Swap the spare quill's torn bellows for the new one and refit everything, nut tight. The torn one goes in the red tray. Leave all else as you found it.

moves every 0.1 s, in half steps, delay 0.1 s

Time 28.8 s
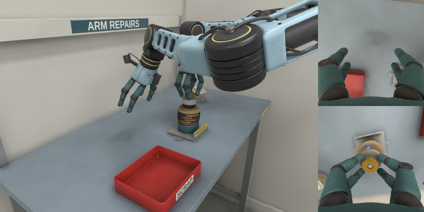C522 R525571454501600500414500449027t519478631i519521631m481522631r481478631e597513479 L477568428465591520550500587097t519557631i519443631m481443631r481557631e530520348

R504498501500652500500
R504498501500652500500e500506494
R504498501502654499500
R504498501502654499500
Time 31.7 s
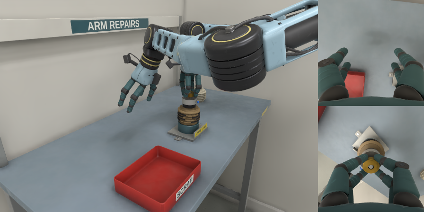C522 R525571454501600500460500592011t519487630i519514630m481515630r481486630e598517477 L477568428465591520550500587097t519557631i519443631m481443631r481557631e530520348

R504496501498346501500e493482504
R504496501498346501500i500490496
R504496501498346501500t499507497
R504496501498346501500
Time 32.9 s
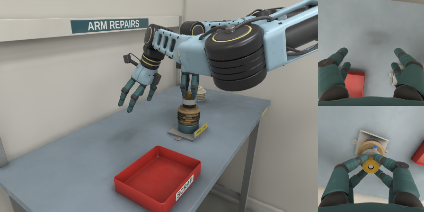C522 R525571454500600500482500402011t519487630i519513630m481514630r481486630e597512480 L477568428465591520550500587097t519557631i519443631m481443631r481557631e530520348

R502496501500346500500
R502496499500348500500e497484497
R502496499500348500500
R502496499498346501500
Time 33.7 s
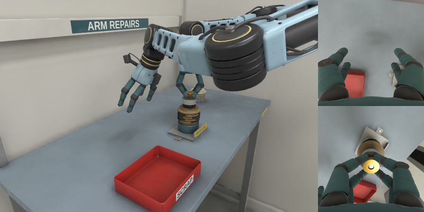C522 R525571454501600500600499500010t519487630i519514630m481515630r481486630e597509480 L477568428465591520550500587097t519557631i519443631m481443631r481557631e530520348

hold
Rt499505499i500492497m500489496r500510496
Rt499504499i500494498m500491497r500509497
Rt500503499i500495498m500493497r500507497
Rt500501499i500498499m500497499r500502499
Rt500499500i500501500m500501500r500499500
Rt500497500i500503500m500503500r500497500
Rt500495500i500504500m500505500r500495500
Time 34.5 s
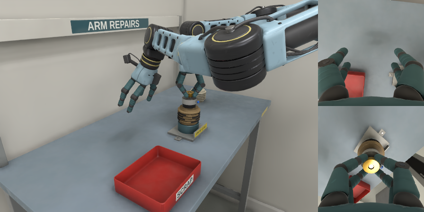C522 R525571454500600500600500504014t519485630i519516630m481517631r481484631e597509480 L477568428465591520550500587097t519557631i519443631m481443631r481557631e530520348

Rt500496500m500504500r500496500
Ri500503500
hold
R502498501500508500500i500501500
R502498501500548500500t500499500i500501500r500499500
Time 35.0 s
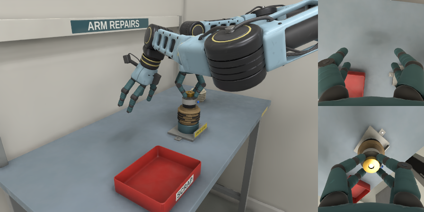C522 R525571454500600500600500504022t519481630i519520630m481520631r481481631e597509480 L477568428465591520550500587097t519557631i519443631m481443631r481557631e530520348

R504498501500596500500t499498500i500501500m500501500r500498500
R504498501500632500500i500502500e499500496
R504498501500648500500
R504498501500652500500t500499500
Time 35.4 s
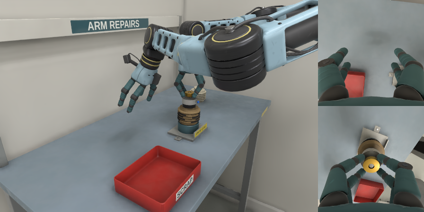C522 R525571454500600500593500462025t519480630i519520631m481521631r481479631e597510480 L477568428465591520550500587097t519557631i519443631m481443631r481557631e530520348

R504498501500654500500t500499500
R504500501500654500500t500499500
R504500501500654500500t500499501i500500501e498504494
R504498501500654500500
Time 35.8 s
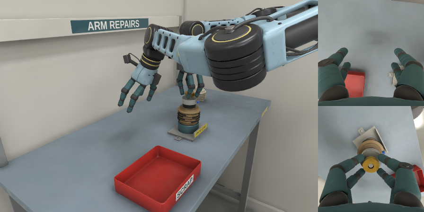C522 R525571454500600500530500404027t518479630i519522631m481521631r481479631e597511480 L477568428465591520550500587097t519557631i519443631m481443631r481557631e530520348

R504498501500652500500
R504498501500652500500
R504500501500654500500
R504498501500654500500
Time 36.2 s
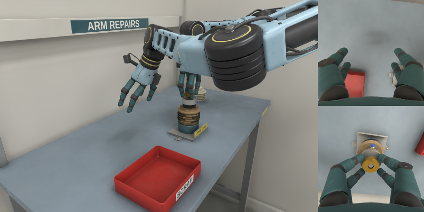C522 R525571454500600500436500423028t518478631i519522631m481521631r481479631e598513479 L477568428465591520550500587097t519557631i519443631m481443631r481557631e530520348

R504498501500654500500e498504494
R504498499500652500500
R504498499500654500500
R504498499500654500500
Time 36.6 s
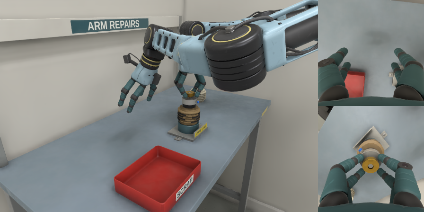C522 R525571454500600500400500490028t518478631i519522631m481521631r481479631e598514479 L477568428465591520550500587097t519557631i519443631m481443631r481557631e530520348

R504498501500654500500
R504498501500652500500
R504500501502652499500e502506491
R504500501502654499500
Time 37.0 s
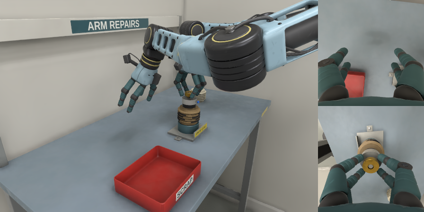C522 R525571454500600499430501571028t518478631i519522631m481521631r481479631e598516478 L477568428465591520550500587097t519557631i519443631m481443631r481557631e530520348

R504500501502654499500
R504498501500654500500
R504498501501644502500
R504498501501604502500e498504494
